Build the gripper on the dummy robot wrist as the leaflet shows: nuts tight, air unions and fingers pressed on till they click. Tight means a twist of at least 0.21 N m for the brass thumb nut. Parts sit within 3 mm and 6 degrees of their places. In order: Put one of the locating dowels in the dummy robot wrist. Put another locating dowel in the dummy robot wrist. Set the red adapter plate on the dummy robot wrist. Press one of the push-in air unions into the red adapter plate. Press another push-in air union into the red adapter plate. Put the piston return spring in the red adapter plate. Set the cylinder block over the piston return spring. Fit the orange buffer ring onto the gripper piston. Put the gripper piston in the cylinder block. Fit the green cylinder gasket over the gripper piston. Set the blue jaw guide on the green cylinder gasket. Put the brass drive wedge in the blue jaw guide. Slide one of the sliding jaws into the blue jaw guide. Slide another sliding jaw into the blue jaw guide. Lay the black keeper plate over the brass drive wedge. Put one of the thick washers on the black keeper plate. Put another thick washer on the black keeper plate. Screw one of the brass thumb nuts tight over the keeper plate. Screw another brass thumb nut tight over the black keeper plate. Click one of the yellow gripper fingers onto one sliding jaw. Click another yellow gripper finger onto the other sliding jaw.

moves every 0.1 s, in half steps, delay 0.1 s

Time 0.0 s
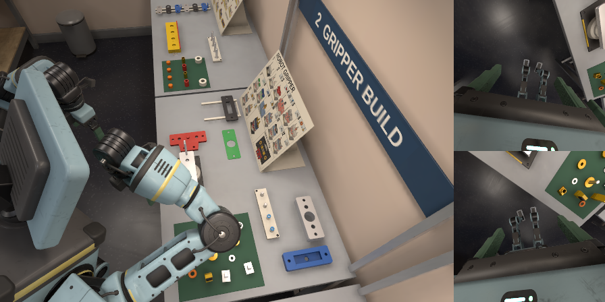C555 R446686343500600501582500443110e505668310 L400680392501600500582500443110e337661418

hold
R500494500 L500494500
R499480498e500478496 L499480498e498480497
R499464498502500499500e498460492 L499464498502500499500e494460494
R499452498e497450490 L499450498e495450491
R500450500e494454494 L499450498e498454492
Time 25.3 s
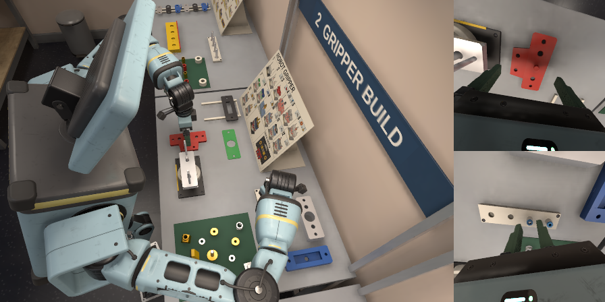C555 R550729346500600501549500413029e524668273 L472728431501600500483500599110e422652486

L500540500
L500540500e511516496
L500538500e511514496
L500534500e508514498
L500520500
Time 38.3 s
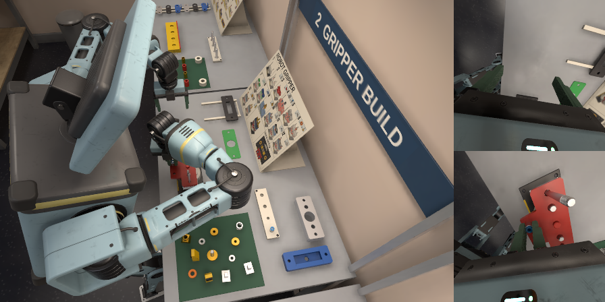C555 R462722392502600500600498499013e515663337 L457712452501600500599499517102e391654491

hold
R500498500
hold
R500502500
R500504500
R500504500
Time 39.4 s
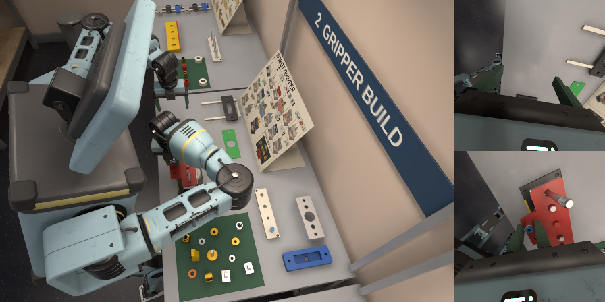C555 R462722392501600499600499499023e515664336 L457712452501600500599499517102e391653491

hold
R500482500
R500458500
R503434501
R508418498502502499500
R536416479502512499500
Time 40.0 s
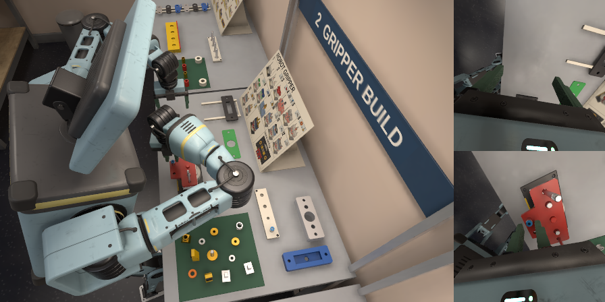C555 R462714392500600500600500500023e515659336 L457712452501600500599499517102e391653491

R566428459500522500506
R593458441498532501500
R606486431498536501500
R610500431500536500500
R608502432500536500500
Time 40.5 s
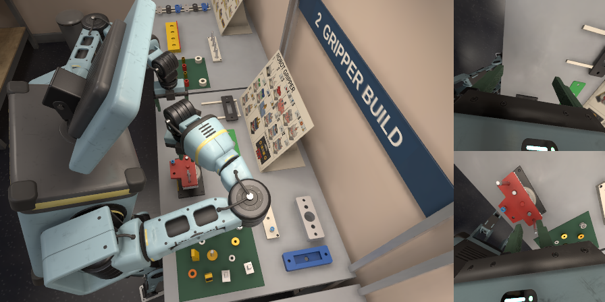C555 R481699380501600500597500478029e524652316 L457712452501600500599499517102e391653491

R608508432500536500500
R608518432500536500500
R606534431499536498500e498516402
R600548434499534498500e492520412
R600556437500534500500e488526421
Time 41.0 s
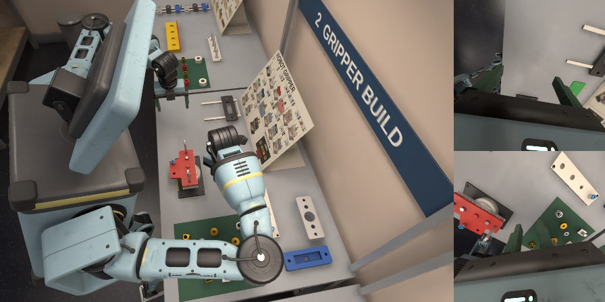C555 R511703361500600501584500446029e527656286 L457712452501600500599499517102e391653491

R598560438500534500500
R598560438499532498500
R596558439499532498500
R591556442500530500500
R582552447500528500500
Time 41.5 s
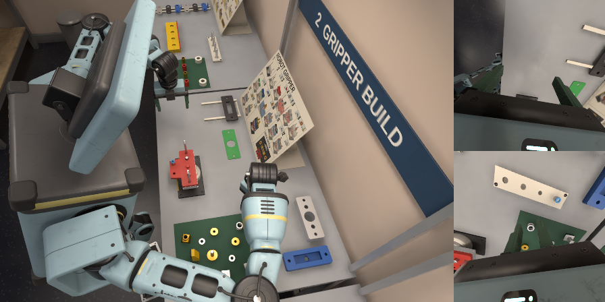C555 R538719344500600500563500423029e523664268 L457712452501600500599499517102e391653491

R562544459501522497500
R539532475501514497500
R519516489
R505506497
hold
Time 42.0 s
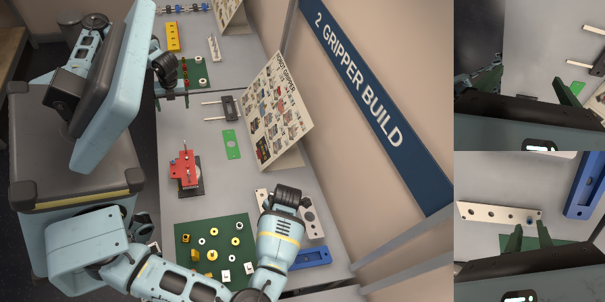C555 R552729334500600501549501413029e521668263 L457712452501600500599499517102e391653491

hold
hold
hold
R501514502
R501530502
R498536501
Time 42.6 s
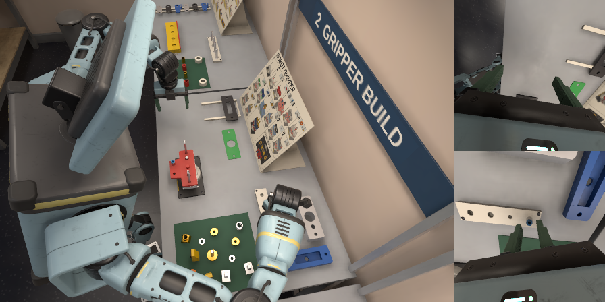C555 R552730334501600501549500413029e521668264 L457712452501600500599499517102e391653491

R500530500
R500518500
hold
hold
R500500500500500500471
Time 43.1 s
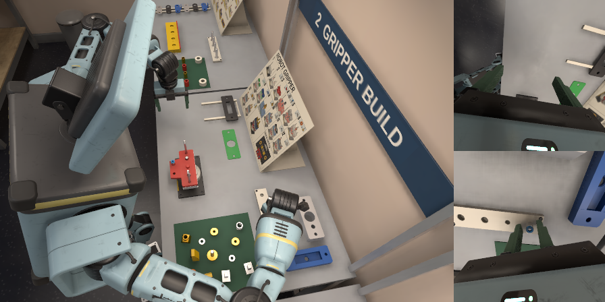C555 R552736335501600501549500413029e521671264 L457712452501600500599499517102e391653491

hold
hold
hold
R500498500
R500482500
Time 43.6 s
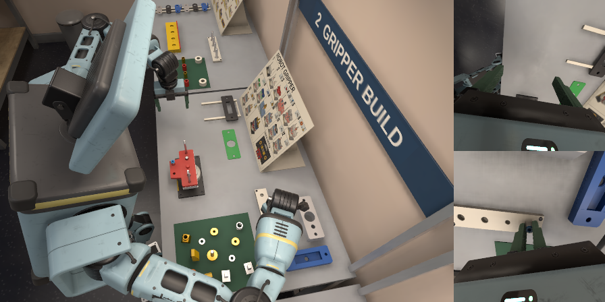C555 R552736334501600501549500413013e521671264 L457712452501600500599499517102e391653491

R500464500
R500452500
R500452500e503474498
R500470500
R500490500
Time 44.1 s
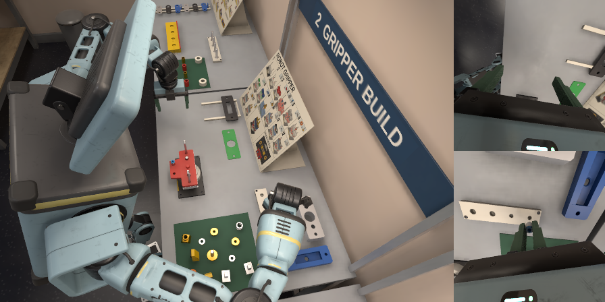C555 R552726334501600501549500413013e521667263 L457712452501600500599499517102e391653491

R500498500
hold
R497498502
R481488511500494500500
R460476523500486500500
R437464535500478500500
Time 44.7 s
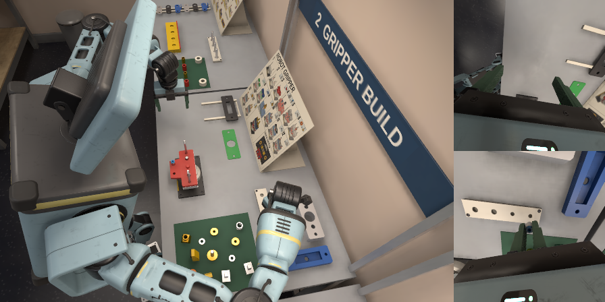C555 R550725335501600501551500414013e522666263 L457712452501600500599499517102e391654491

R420456545498472501500
R408450549498468501500
R405448551501468502500
R405446551501468502500
R405446551498468501500e514470559
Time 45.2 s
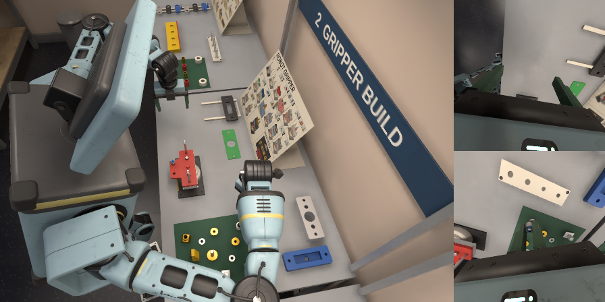C555 R529713347501600501571500430013e524662270 L457712452501600500599499517102e391654491

R406446553498468501500e513466569
R406448553501468502500e509466571
R403456552501466502500
R400462554500466500500
R398474555500464500500
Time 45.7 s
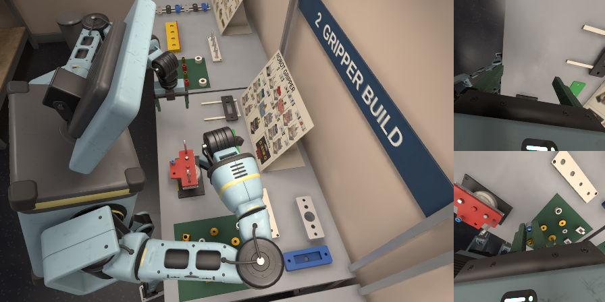C555 R503699361501600501589500455013e527653289 L457712452501600500599499517102e391653491

R395486557498464501500
R395496557499464503500
R398504555501464502500e472490607
R412522547502470499500
R431540536500476500500
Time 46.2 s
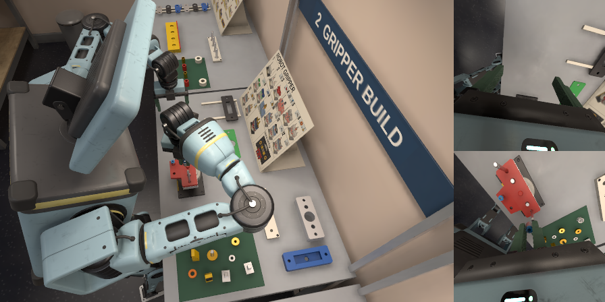C555 R474696376501600500599499488013e523650318 L457712452501600500599499517102e391653491

R459552522501486502500
R482556508501494502500
R494554501
R497550499
R500546500
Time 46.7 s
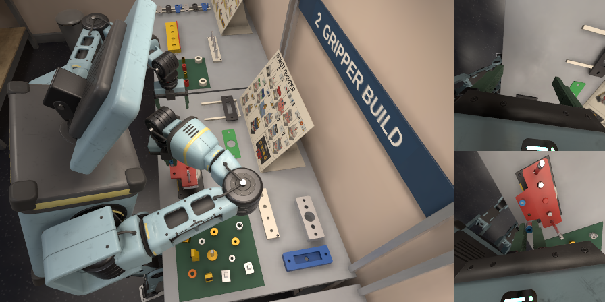C555 R464709382500600500600499500013e519657329 L457712452501600500599499517102e391653491

R502540499
R502530499
R500516500
R500506500
R500502500
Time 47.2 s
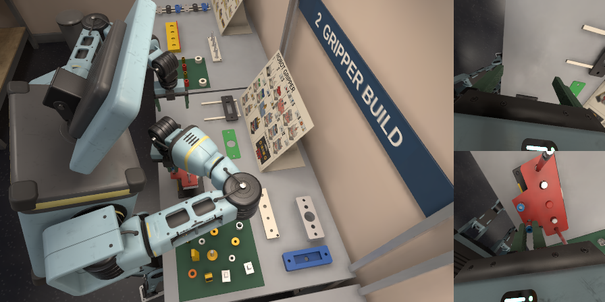C555 R464718382501600500600499499013e519662329 L457712452501600500599499517102e391653491

hold
hold
R500502500
R500504500
R500508500
R500510500
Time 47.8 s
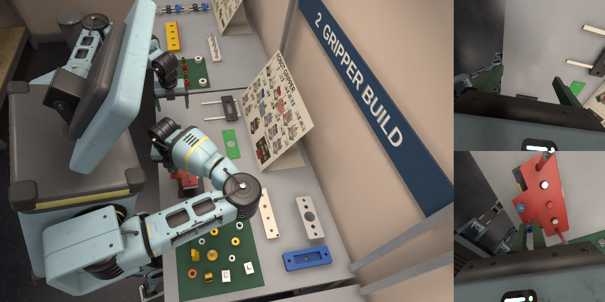C555 R464719382501600500600499499013e519663329 L457712452501600500599499517102e391653491

R500512500
R500512500502500499500
R500514500501500495500
R497514499502500492500
hold
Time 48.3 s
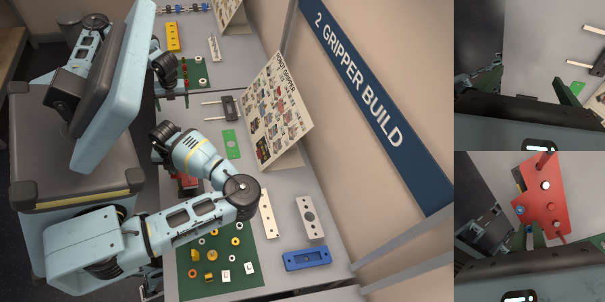C555 R464722382502600501600498499013e519664329 L457712452501600500599499517102e391653491

R499506498499500498500
hold
hold
R500498500499498505500
R500490500499498510500
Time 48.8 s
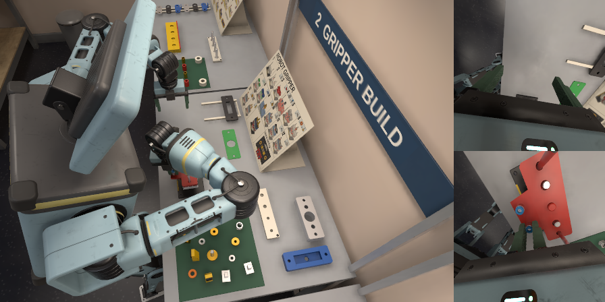C555 R464723382506600501600494499013e518664330 L457712452501600500599499517102e391653491

R500490500498500508500
hold
hold
R500502500
R500504500
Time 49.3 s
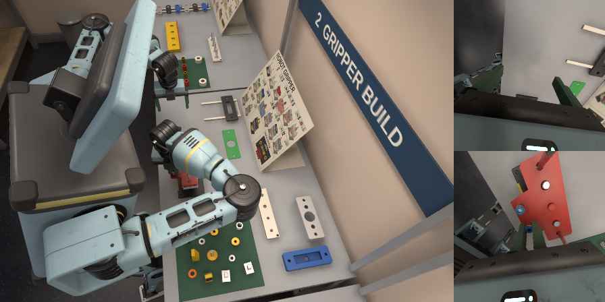C555 R464721382500600500600500500013e519664329 L457712452501600500599499517102e391653491

hold
R500500500500500500515
R500500500500500500510
hold
hold
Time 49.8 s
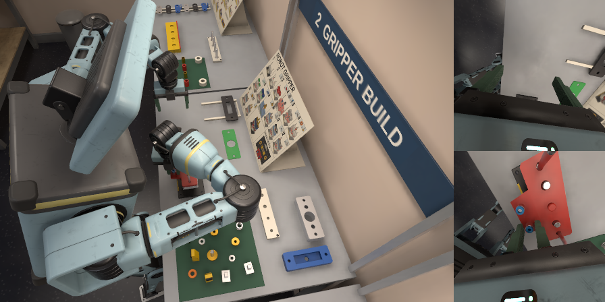C555 R464722382500600500600500500023e519665328 L457712452501600500599499517102e391653491

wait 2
R500484500
R500464500
R501442502
R504428500500502500500
R523420484500508500500
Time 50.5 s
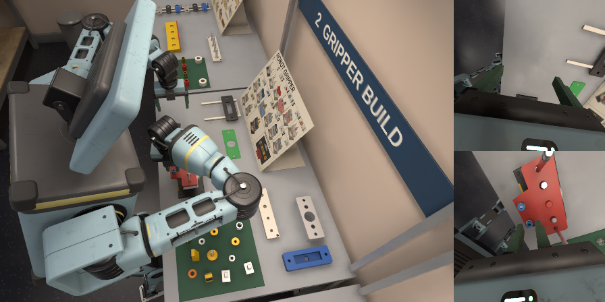C555 R464715382500600501600500500023e519660329 L457712452501600500599499517102e391654491

R546420468500516500515
R570448449500524500500e526466418
R588480437500528500500
R596498430498532501500
R596504430498532501500
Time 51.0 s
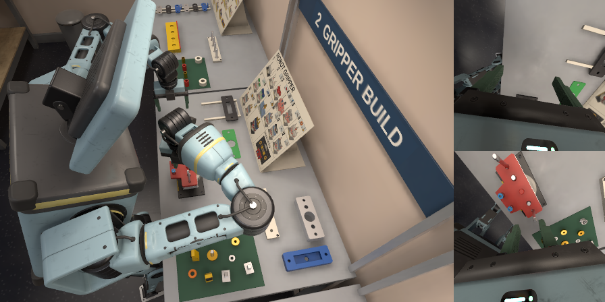C555 R478699372501600501599500483038e525652311 L457712452501600500599499517102e391654491

R592518432500530500500
R590536436499530498500 L500500500
R581558441499528498500
R574574445500526500500e486534418
R569580448500524500500
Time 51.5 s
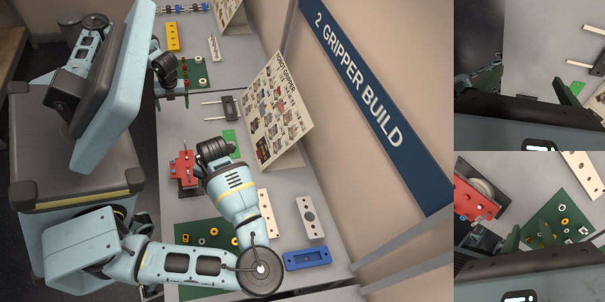C555 R503706354501600501590500456038e526659280 L457712452501600500599499517102e391653491

R568580450499522498500
R561578455499520498500
R555570459500518500500
R540554469500514500500
R527538482500508500500
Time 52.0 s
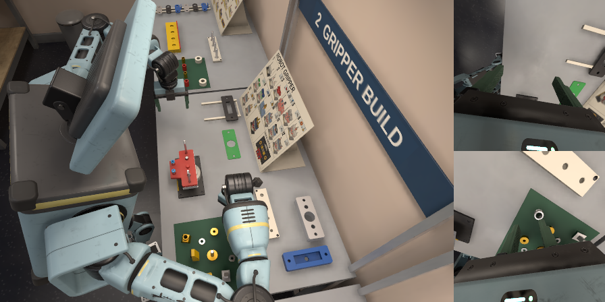C555 R521728341500600500579500438038e522668264 L457712452501600500599499517102e391654491

R512520493500504500500
R503506498
hold
hold
R499514498499500498500
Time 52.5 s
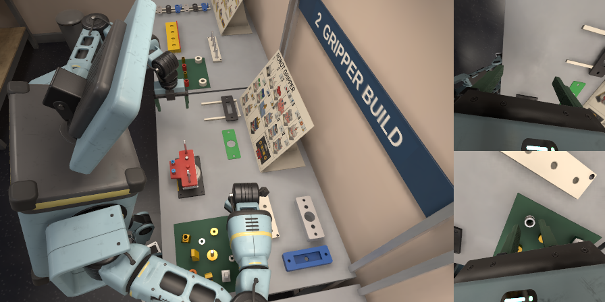C555 R524733338500600501576500435038e520670262 L457712452501600500599499517102e391653491

R499528498
R500534500
R501528502
R500516500
hold
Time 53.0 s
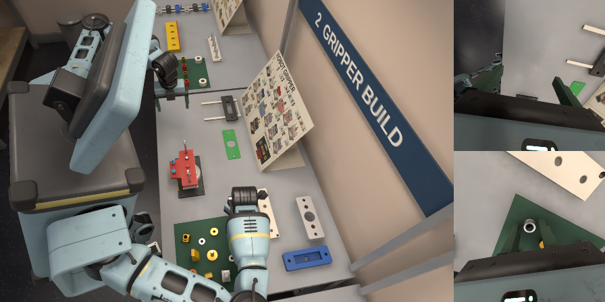C555 R524739338500600500576500435038e520673262 L457712452501600500599499517102e391653491

R500500500
R500500500502500499462
hold
hold
hold
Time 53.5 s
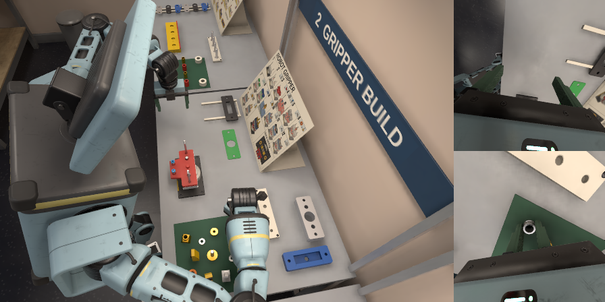C555 R524740338501600501576500435023e520673262 L457712452501600500599499517102e391653491

R500498500
R500484500
R500466500
R500452500
R500450500e503470498
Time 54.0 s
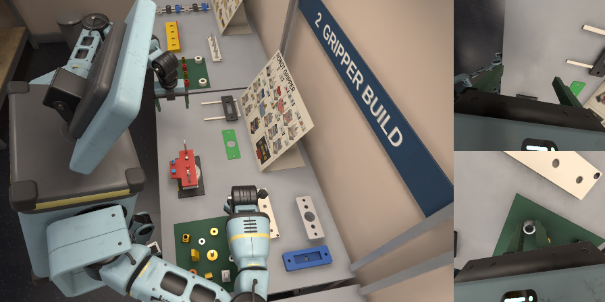C555 R524735338501600501576500435023e520672262 L457712452501600500599499517102e391653491

R500468500e504478502
R500490500
hold
hold
R489484513500496500500
R477466525500492500500
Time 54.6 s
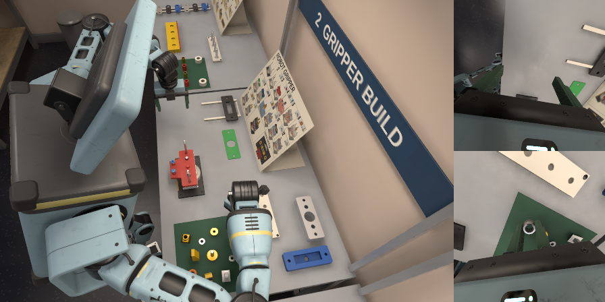C555 R524729338501600501576500435023e521668261 L457712452501600500599499517102e391654491

R463448540497488499500
R453436551498486501500
R447424559500484500500
R443420561500482500500
R441420565500482500500
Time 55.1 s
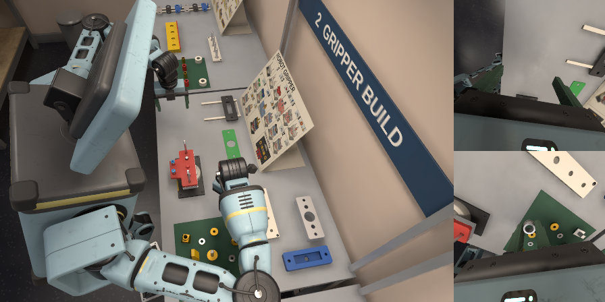C555 R514714349501600500583499444023e525662273 L457712452501600500599499517102e391654491

R439426566501480502500e508456588
R431448573499478503500e502462598
R425472581500476500500e496474611
R421492586500476500500
R418502585501474502500
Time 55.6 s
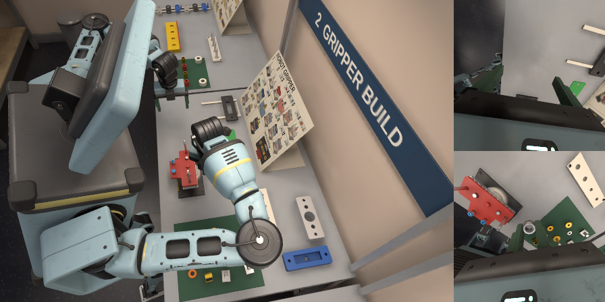C555 R496698369501600500592499462023e527652299 L457712452501600500599499517102e391653491

R424512580501476502500
R436526568502480499500
R456542544502486499500
R476554523501492502500
R492556510
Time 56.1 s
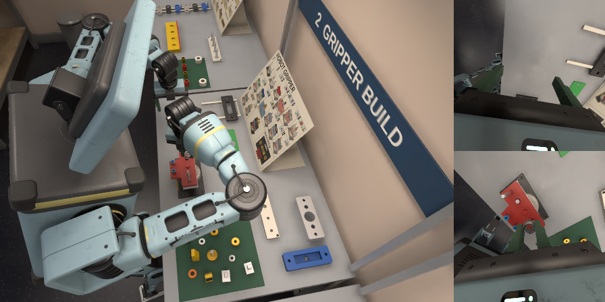C555 R477703388501600500598499481023e521654325 L457712452501600500599499517102e391653491

R498552501
R499546498502500499500
R500540500
R500528500
R500516500
